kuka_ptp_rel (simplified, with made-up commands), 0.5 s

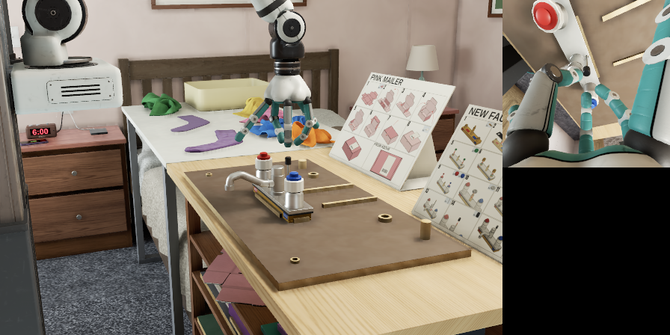R joints 8 33 113 0 34 70, 539 -67 174, 0 0 -100, 21 -98 0, 28, tips 0 -22 147, 113 -36 130, 13 18 146, -13 18 147, -111 -36 131. Torso joints 836. Base. Camera 3 -1258 457, 34 91 -26, 93 -35 -2

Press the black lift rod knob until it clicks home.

PTP_REL {A1 0.01, A2 -0.20, A3 0.07, A4 0.00, A5 0.11, A6 -0.01}
GRIP(57.1)
SET_thumb({thumb_x 0.0, thumb_y -22.3, thumb_z 6.0})
SET_index({index_x -8.8, index_y 2.2, index_z 6.5})
SET_middle({middle_x 12.8, middle_y 18.0, middle_z 6.0})
SET_ring({ring_x -13.0, ring_y 16.8, ring_z 5.0})
SET_little({little_x 7.7, little_y 2.0, little_z 5.1})
